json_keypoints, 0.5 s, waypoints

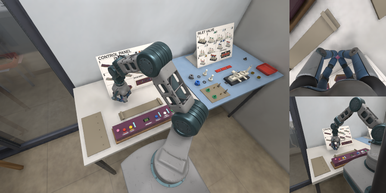R 544 71 57, 1 1 -100, 99 13 1, 11, tips 0 -14 157, 15 0 157, 0 16 157, -16 0 157. Base. Head -23 52. Camera 9 134 759, 56 -24 -79, -39 -92 0
{"arm": {"points": [543.8, 70.3, 176.7, 529.2, 69.3, 56.6, 559.8, 73.1, 56.8], "thumb": [0.0, -14.3, 157.1], "index": [14.5, 0.0, 156.6], "middle": [0.0, 15.5, 157.3], "ring": [-15.7, 0.0, 157.0]}, "base": [0.0, 0.0, 0.000], "head": [-0.397, 0.915]}

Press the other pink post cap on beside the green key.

{"arm": {"points": [451.3, -101.2, 204.5, 441.6, -101.2, 84.5, 461.5, -100.8, 84.5], "thumb": [0.0, -6.9, 152.9], "index": [4.2, 0.0, 151.2], "middle": [0.0, 2.6, 150.7], "ring": [-3.9, 0.0, 151.0]}, "base": [-0.1, 0.0, 0.000], "head": [-0.395, 0.915]}
